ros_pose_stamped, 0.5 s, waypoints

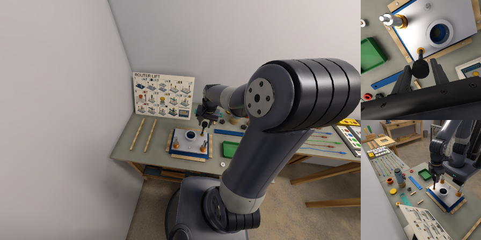R 430 89 157, 0 0 -100, 18 98 0, 41. Base. Head 9 52. Camera 15 165 707, 61 9 -79, 15 -99 0
pose: {position: {x: 0.4297, y: 0.0890, z: 0.1567}, orientation: {x: -0.089, y: -0.996, z: 0.002, w: 0.001}}
gripper: {position: 0.0407}
base: {forward: 0.0000, left: 0.0000, turn_left: 0.000}
head: {pan: 0.150, tilt: 0.907}

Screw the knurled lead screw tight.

pose: {position: {x: 0.4302, y: 0.0890, z: 0.1565}, orientation: {x: -0.141, y: -0.990, z: 0.002, w: 0.001}}
gripper: {position: 0.0007}
base: {forward: -0.0002, left: -0.0001, turn_left: 0.000}
head: {pan: 0.148, tilt: 0.906}
